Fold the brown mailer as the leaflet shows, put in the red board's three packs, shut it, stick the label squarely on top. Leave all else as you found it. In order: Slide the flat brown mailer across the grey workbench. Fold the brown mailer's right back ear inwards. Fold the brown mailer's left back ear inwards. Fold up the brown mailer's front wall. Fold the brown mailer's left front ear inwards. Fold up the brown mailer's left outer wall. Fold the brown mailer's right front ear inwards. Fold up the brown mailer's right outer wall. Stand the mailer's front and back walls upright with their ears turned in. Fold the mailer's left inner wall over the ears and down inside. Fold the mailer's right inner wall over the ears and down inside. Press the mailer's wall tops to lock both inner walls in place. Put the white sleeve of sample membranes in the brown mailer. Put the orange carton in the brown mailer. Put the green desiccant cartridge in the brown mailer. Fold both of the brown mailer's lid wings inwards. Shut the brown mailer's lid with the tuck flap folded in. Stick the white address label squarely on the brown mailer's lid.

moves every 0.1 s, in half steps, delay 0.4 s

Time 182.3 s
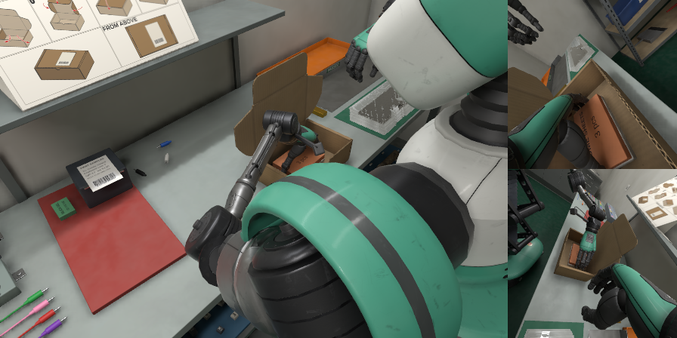C542 R575614474500600500411500455032t515524624i521570626m504570625r487571621l473573609e636581418 L529659436490599512432502427096t515525616i521383618m504385620r488385617l472396602e486616336

L500466500i500501501
L500434500
L500418500
L497420492
L482442458497498496500
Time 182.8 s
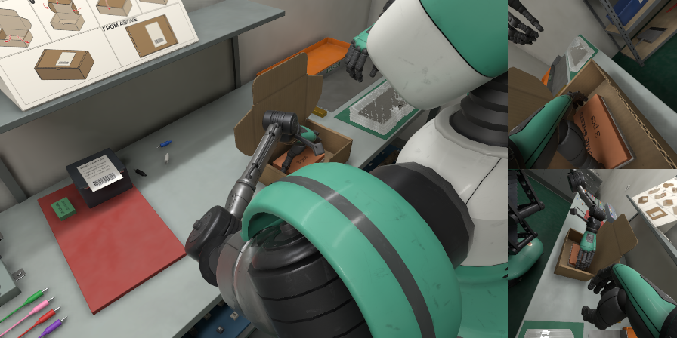C542 R575614474500600500411500455032t515524624i521570626m504570625r487571621l473573609e636581418 L529658436490599512432502427096t515528613i521378614m504379616r488378612l471382592e486616336

L464470418495496495500
L451486400493494493500e436520422
L445492399491492493500
L437498404491488495500
L432504409492486497500
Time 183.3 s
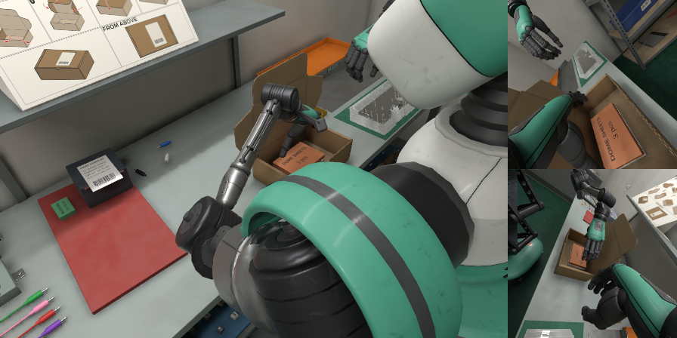C542 R575615474500600500411500455032t515524624i521570626m504570625r487571621l473573609e636581418 L528641433491599512432502427096t515528614i521379614m504379616r488378612l471383592e481613336

L423508416493482497500
L416508423493478497500
L407510433494476499500
L403510441496474501500
L396508455496472503500
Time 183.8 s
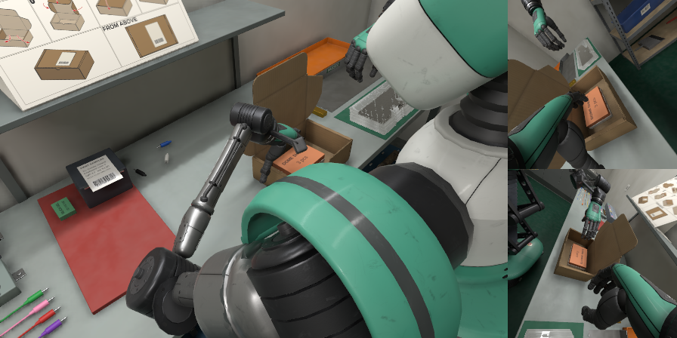C542 R575614474500600500411500455032t515524624i521570626m504570625r487571621l473573609e636582418 L513639407495600506439502421096t515528614i521379614m504379616r488378612l471383592e466617314

L394504465498470502500
L391502475501470504500
L389498484503470504500
L388494492503468504500
L389492498505468505500
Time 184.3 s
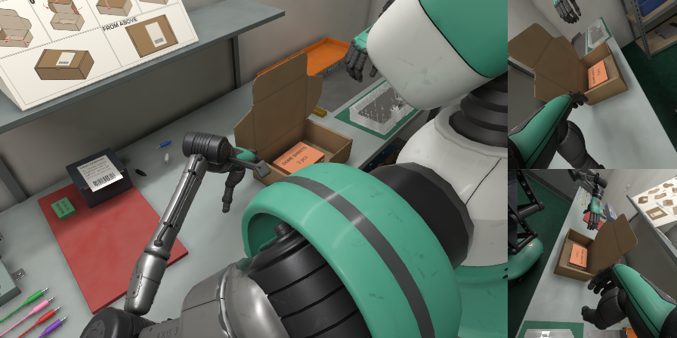C542 R575614474500600500411500455032t515524624i521570626m504570625r487571621l473573609e636582418 L488641391495600502459499409096t515528614i521379614m504379616r488378612l471383592e457613290

L388488506507468505500
L389486512507468503500
L391482516508468503500
L391482518508468503500
L392484522508468503500
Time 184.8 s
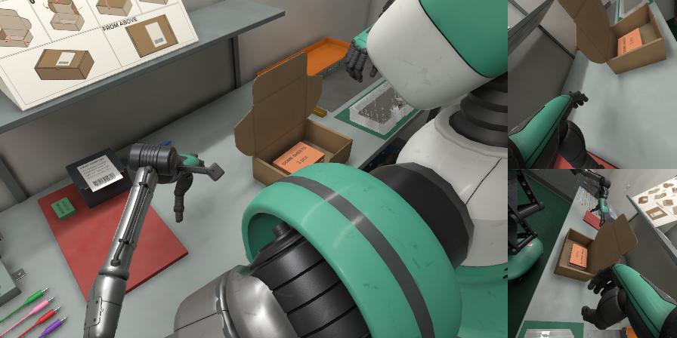C542 R575614474500600500411500455032t515524624i521570626m504570625r487571621l473573609e636581418 L459640387492600502486501401096t515528614i521379614m504379616r488378612l471383592e453607280

L392486524510468503500
L390488524510468503500
L390494522510466501500
L390502520510466499500
L391512518508466497500
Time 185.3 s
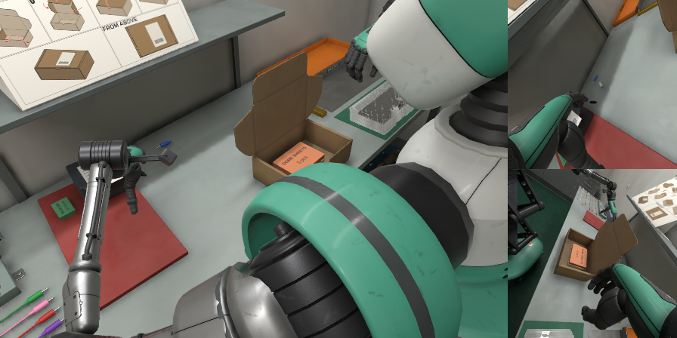C542 R575614474500600500411500455032t515524624i521570626m504570625r487571621l473573609e636581418 L429636391489599506516508402096t515528614i521379614m504379616r488378612l471383592e452606283

L395528511507464495500
L397542503505464495500
L404558494503466495500
L418564490501470494500
L452544491501482496500
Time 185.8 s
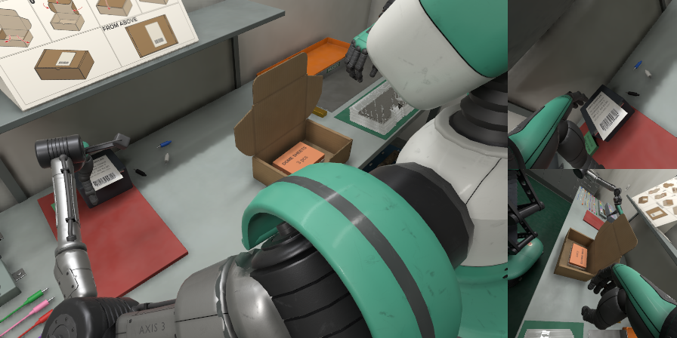C542 R575614474500600500411500455032t515524624i521570626m504570625r487571621l473573609e636581418 L400636397488599510545515412096t515528614i521379614m504379616r488378612l471383592e452605295

L485516496
hold
hold
hold
L500500502
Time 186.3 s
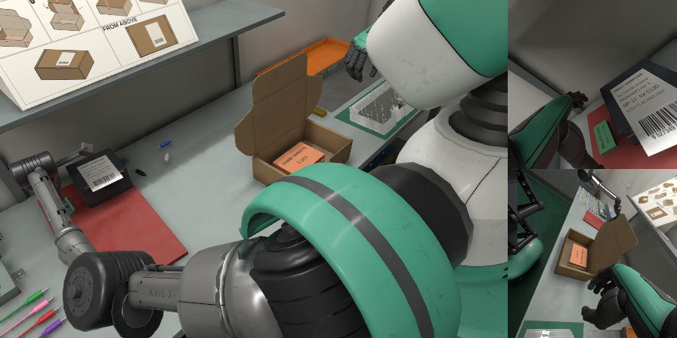C542 R575615474500600500411500455032t515524624i521570626m504570625r487571621l473573609e636581418 L378649396492599510568513427096t515528614i521379614m504379616r488378612l471383592e453602309

L500508502t500495503i500506504m500506504r500507505l500506505
L500524502t500489507i500512508m500511508r500513508l500511509
L500538500t500489507i500512508m500512508r500514508l500511508
L500542502t500492504i500513506m500513505r500512504l500508505
L500532502t500495502i500508503m500507502r500506502
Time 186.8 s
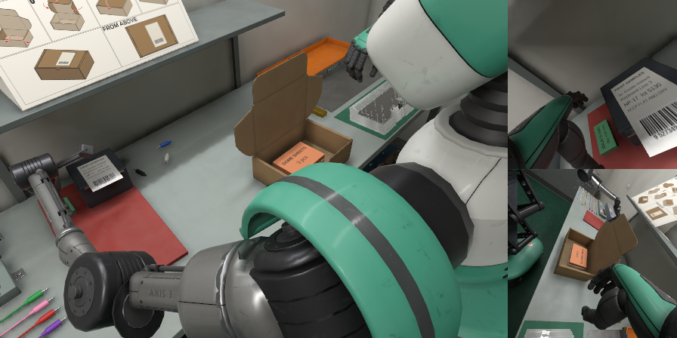C542 R575614474500600500411500455032t515524624i521570626m504570625r487571621l473573609e636581418 L378649396491599510568514428096t515528614i521379615m504379616r488378613l471383592e453603309

Lt500493503i500505502m500505501r500503500l500501501
Lt500497502r500501500
Lt500495502
Lt500497501i500502501l500501501
Lt500492502i500506501m500502500r500507500l501506503
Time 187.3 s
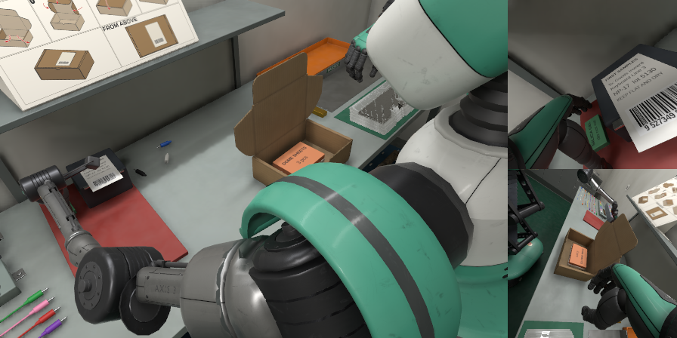C542 R575614474500600500411500455032t515524624i521570626m504570625r487571621l473573609e636582418 L378658397491599510568514428096t515515621i521396625m504396625r488396622l472398603e455604312

Lt500487503i500508501m500504500
Lt500485503i500507501m500504500
Lt500484503i500507500m500506500r500505500l500504502
L498504500t500486503i500506500m500505500r500505500l500504502
Li500505500m500505500r500504500l500504502
Lt500489501i500503500r500503500l500503501
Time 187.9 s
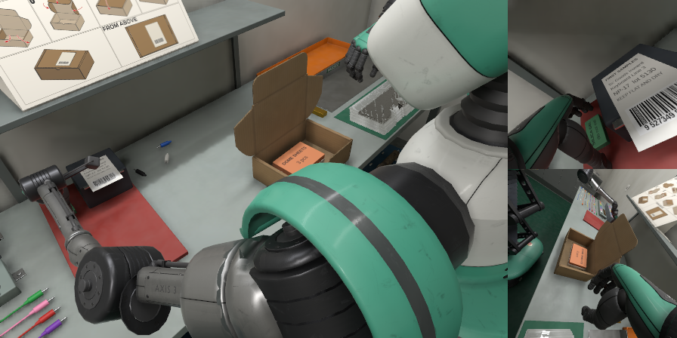C542 R575614474500600500411500455032t515524624i521570626m504570625r487571621l473573609e636581418 L378658396491599510568513428093t515509624i520404626m504399625r488402621l472402605e455604312

hold
hold
Lt501492500i500502499m500502500r500502500l500501500
Lt501492500l500501501
Lt501492500i500502500m500503500r500503500l500502501
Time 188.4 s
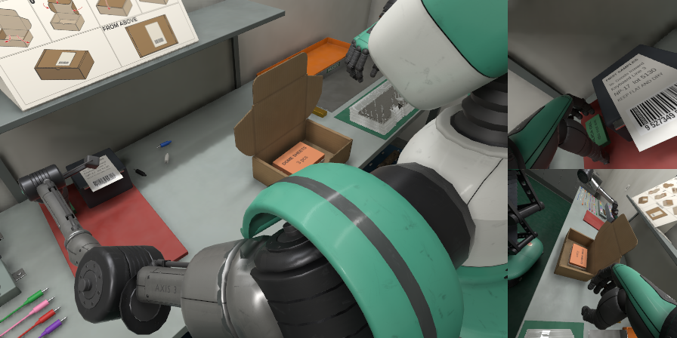C542 R575614474500600500411500455032t515524624i521570626m504570625r487571621l473573609e636581418 L378657396492599510568513428075t515499626i520413627m504407625r488408621l472408608e455604312

Lt501491500i500503500m500504500r500504500l500503501
Ll500504501
Lt500492499i500503499m500503499r500503500l500503500
Lt500492499i500503500m500503500r500503500l500503500
Li500503500m500504500r500504500l500503500
Lt500498499r500505500l500505500
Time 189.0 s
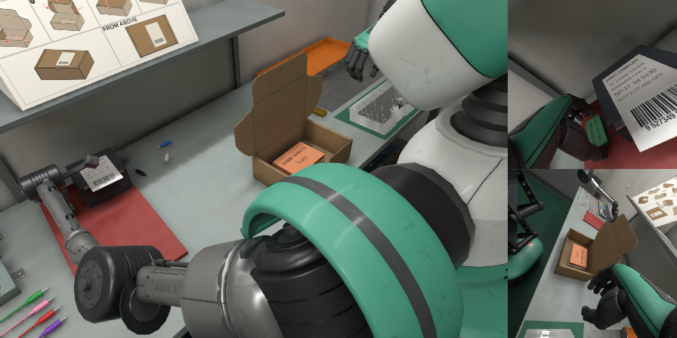C542 R575614474500600500411500455032t515524624i521570626m504570625r487571621l473573609e636581418 L378657396492599510568513428064t515493626i520416626m505411625r488413621l472411609e455604312

L500498500t500497499i501504499m499503500r500506500l500505500
L500482500t501496499i501505499m499503499r500505500l500504500
L503456495500502502500t501494500i500506500m500504500r500504500l500504500
L515428490499504506500t500493500i500505500m500505500r500505500l500505500
L532414481497508508500t500493499i500505500m500505500r500505500l500505500e483498438
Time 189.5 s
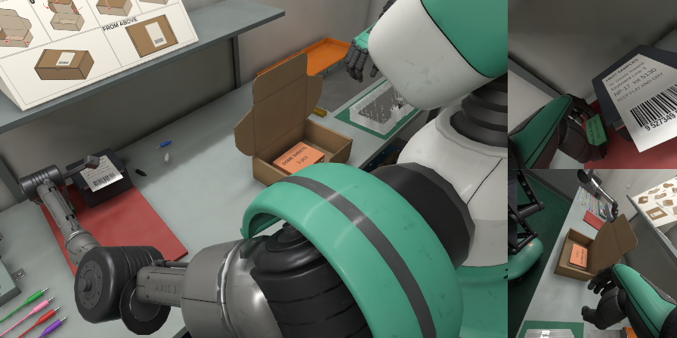C542 R575614474500600500411500455032t515524624i521570626m504570625r487571621l473573609e636581418 L378657396491599510568513428057t515490625i520419626m505416625r488420621l472418610e455604312

L540428482495510509500t499497500i500503500m500503500l500502500
L525464490t499497500i500504500m500504500r500505500l500504500
Lt500497500i500504500m500504500r500505500l500504500
Lt500496500i500504500m500504500r500505500l500504500
L500500500t500496500i500504500m500504500r500505500l500505500
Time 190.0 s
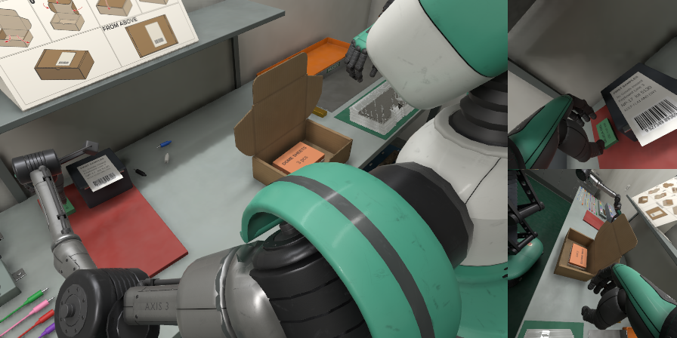C542 R575614474500600500411500455032t515524624i521570626m504570625r487571621l473573609e636581418 L382642394487599509564516425040t516480624i521427625m504423625r488428621l472426610e452604303

Lt500496500i500504500m500504500r499505500l500505500
Lt500496500i500504500m500504500r499505500l500506500
Lt500496500i500504500m500504500r500505500l500506500
Lt500496500i500504500m500504500r500505500l500506500
Lt500496500i500504500m500504500r500505500l501506500
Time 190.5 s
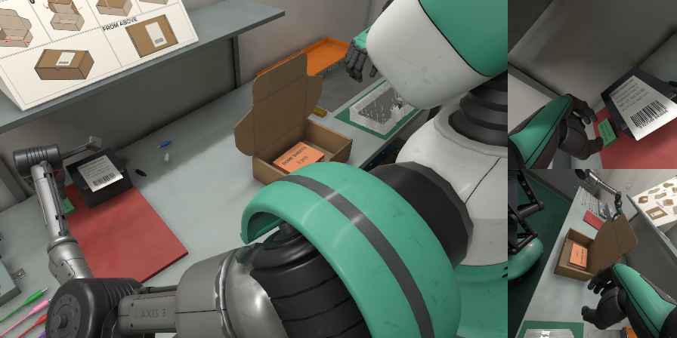C542 R575615474500600500411500455032t515524624i521570626m504570625r487571621l473573609e636581418 L384640393486599508563515424030t515476624i521433625m504429625r488435621l472432610e451604299

Lt500496500i500504500m500504500r500505500l501506500
Lt500496500i500504500m500504500r500505500l500506500
Lt500496500i500504500m500504500r500505500
Lt500496500i500505500m500504500
Lt500495500i500505500m500504500
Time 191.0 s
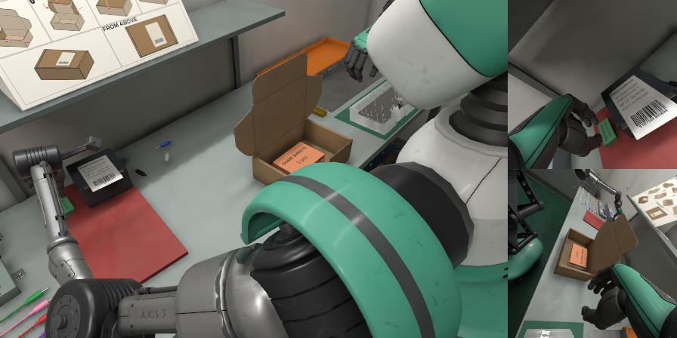C542 R575614474500600500411500455032t515524624i521570626m504570625r487571621l473573609e636581418 L384640393486599508563515424017t515470624i521440625m504436625r487443622l472442610e451604299

Lt500495500i500505500m500504500
Lt500495500i500504500m500504500
L500500500t500504500i500493500m500498500r500493500l499492500
L494508503500498498500t500511500i500487500m500491500r500487500l500485500
L489514508499498494500t500516500i500483500m500488500r500483500l500483500
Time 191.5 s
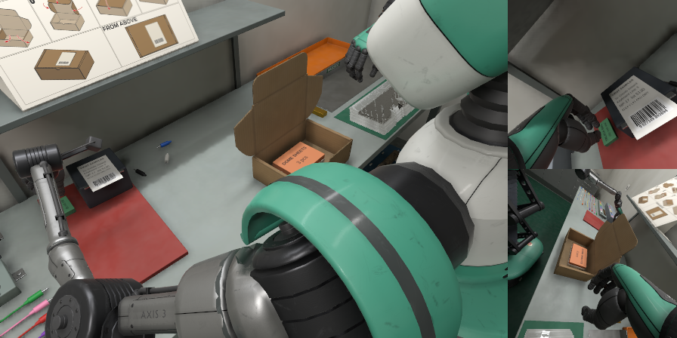C542 R575614474500600500411500455032t515524624i521570626m504570625r487571621l473573609e636581418 L384640393486599508563516424004t515463624i521447625m504442625r487449622l472447610e451604299

L487518508497498494500t500517500i500483500m500487500r500483500l499484500
L487516510497498494500t500518500i500482500m500486501r500483500l501487500
L487518508497498494500t500518500i500482500m500485501r500481500l500482499
L487516508499498494500t500518500i500482500m500483501r500482500l501485498
L485518508497496496500t500517500i500484500m500482500r500482500l501487496
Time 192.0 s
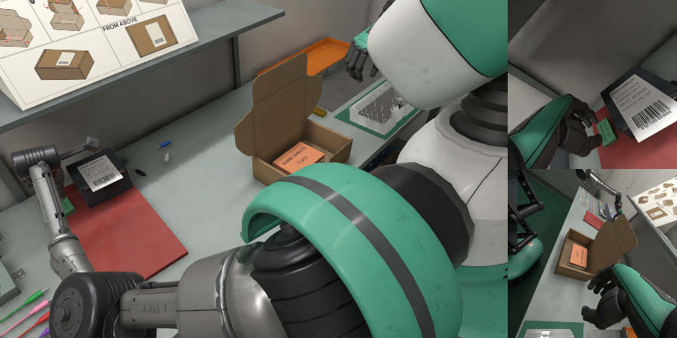C542 R575614474500600500411500455032t515524624i521570626m504570625r487571621l473573609e636581418 L383642394488599508564513424025t515474625i521433626m504434625r487433622l472430610e451603302

L487518510497496496500m500486499l501492497
L487516510499498494500m500492499
L489518508499498494500
L492522503l500498499
L498526500
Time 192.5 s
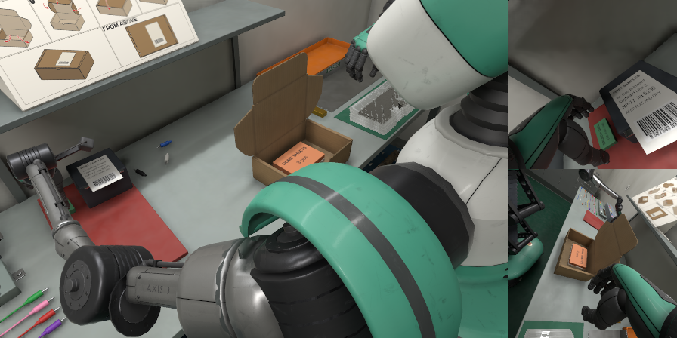C542 R575614474500600500411500455032t515524624i521570626m504570625r487571621l473573609e636581418 L379647396493600505566508425081t515502625i521405626m504407626r487404622l472406607e452601310

L500526500
L500528498
L500528500
L500526500
L500514500
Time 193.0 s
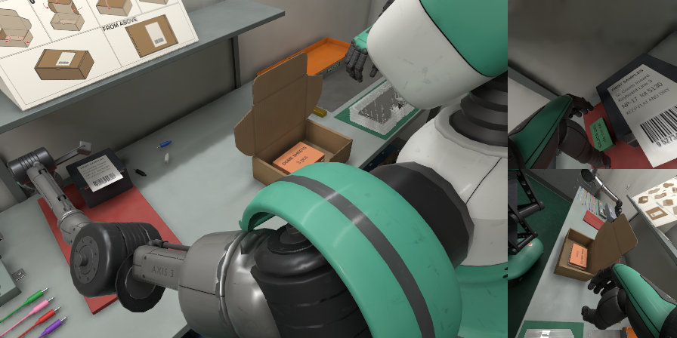C542 R575614474500600500411500455032t515524624i521570626m504570625r487571621l473573609e636581418 L377653398496600505567506426088t515505625i521403626m504402625r487401622l472401605e454598317

hold
Lt500499500
hold
hold
hold
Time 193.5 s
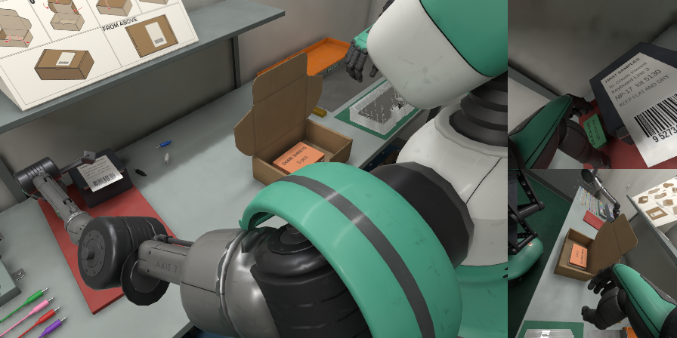C542 R575614474500600500411500455032t515524624i521570626m504570625r487571621l473573609e636581418 L377658398496600505567506426088t515505625i521403626m504402625r487401622l472401605e455598320

hold
L498502498
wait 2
Lt499499500i500499500l500498499
Lt499495500i500503500m500505500r500504500l500497498
hold
Lt499495500m500505500r500504500l500498499
Lt499494500i500503499m500505500r500504500l500498499
Lt499494500m500505500r500504500
Lt500493501i500504500m500505500r500504500
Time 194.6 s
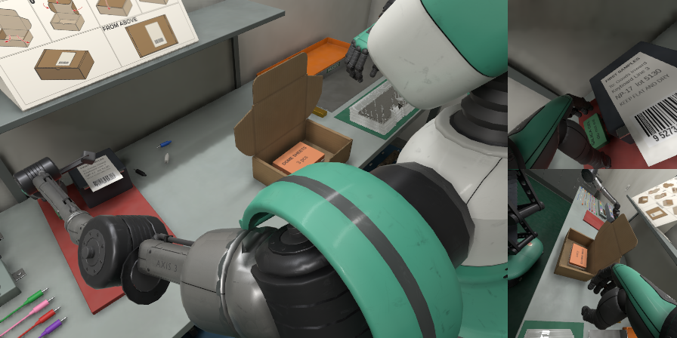C542 R575614474500600500411500455032t515524624i521570626m504570625r487571621l473573609e636581418 L377658397496600504567506426087t516505624i521403626m504404625r487402622l472400604e455597320

Lt500492500i500506500m500505500r500505500
Li500506500m500505500r500505500
Li500505500m500505500r500505500
Lt500493500i500505500m500505500r500505500
Lt500493501i500505500m500505500r500505500
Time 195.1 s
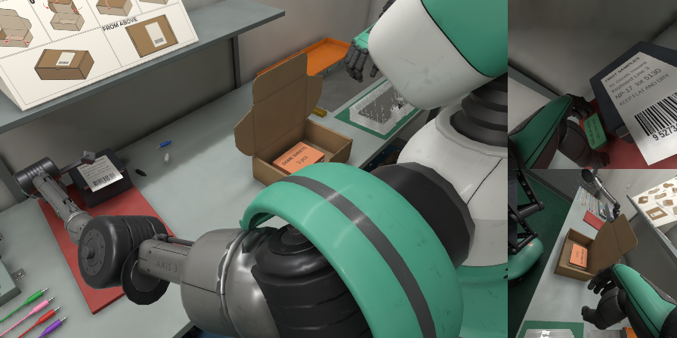C542 R575614474500600500411500455032t515524624i521570626m504570625r487571621l473573609e636581418 L377658397496600504567506426076t515501624i521409625m504412625r487409622l472397603e455597320

Lt500493501i500505500m500505500r500505500l500496498
Lt500493500i500505500m500505500r500505500
Lt500499500i500505500m500501500r500505500
Li500505500r500505500
Lt500494500i500501500m500502499r500506500l500502501
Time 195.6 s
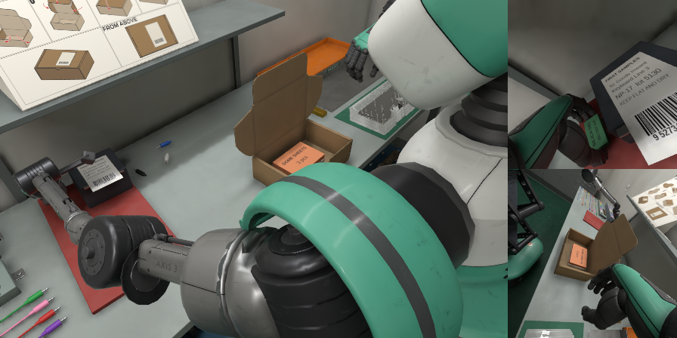C542 R575614474500600500411500455032t515524624i521570626m504570625r487571621l473573609e636581418 L377658397496600504567506426061t515495624i521418625m504420625r487417622l472397603e455597320

Lt500487500i500503500m500503499
L500502500t501482499i500505499m500504499r500502500
L500492500i500506499r500502499l500499499
L498478500t501483499i500507499m500505499l500498499
L503456495503502504500i500508499m500506499
